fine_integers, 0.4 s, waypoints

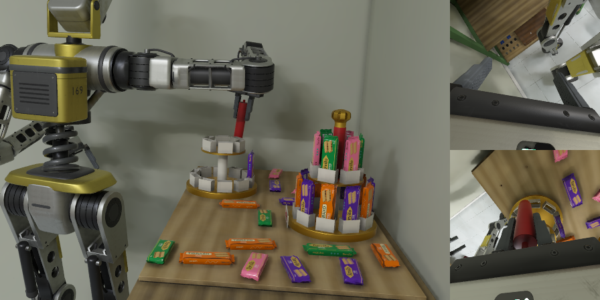R 385 -393 1083, 3 13 -99, -5 -99 -13, 29. L 211 112 862, -5 -62 -78, -82 47 -32, 110. Base. Camera -1111 -849 1292, 93 32 -20, 33 -94 4
38547,-39281,108255,-30098,854,-408,2940,21109,11240,86193,12239,-23793,8000,11000,0,0,0

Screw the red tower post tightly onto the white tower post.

34111,-38715,110255,-28755,-9863,-995,2632,21128,11246,86290,12135,-23824,7980,11000,1,2,0
